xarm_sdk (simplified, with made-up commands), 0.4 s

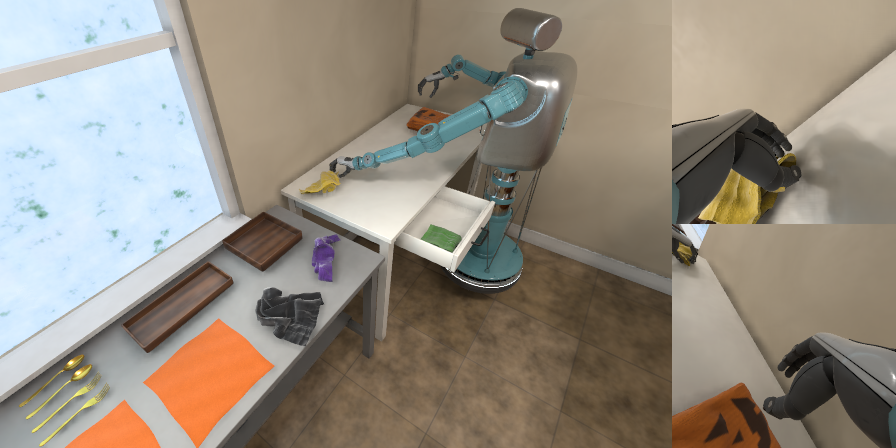R 561 -243 1010, 22 11 -97, 87 43 24, 44, tips 15 17 124, 21 76 125, 4 77 126. L 690 471 829, 48 6 -88, -87 -12 -48, 25, tips 16 -28 124, 21 -68 125, 4 -68 125. Base. Camera -180 1668 1759, 46 -61 -65, -82 -57 -4
right.set_servo_cartesian([560.8, -243.0, 1010.4, 165.9, 0.1, 116.1])
right.set_gripper_position(390)
right.move_thumb(14.8, 17.2, 124.3)
right.move_index(21.2, 76.1, 125.5)
right.move_middle(4.1, 76.6, 125.8)
left.set_servo_cartesian([690.2, 471.0, 828.6, -151.3, -0.2, -82.0])
left.set_gripper_position(225)
left.move_thumb(15.8, -27.6, 123.6)
left.move_index(21.2, -67.6, 124.8)
left.move_middle(4.0, -68.4, 124.9)
base.move(0.0, 0.0, 0.0)

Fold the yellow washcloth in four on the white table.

right.set_gripper_position(393)
right.move_thumb(14.9, 17.0, 124.3)
right.move_middle(4.1, 76.6, 125.7)
left.set_servo_cartesian([691.0, 476.1, 827.8, -151.4, -0.2, -81.9])
left.set_gripper_position(97)
left.move_thumb(16.4, -40.9, 120.5)
left.move_index(20.7, -58.0, 122.9)
left.move_middle(4.0, -62.4, 123.4)
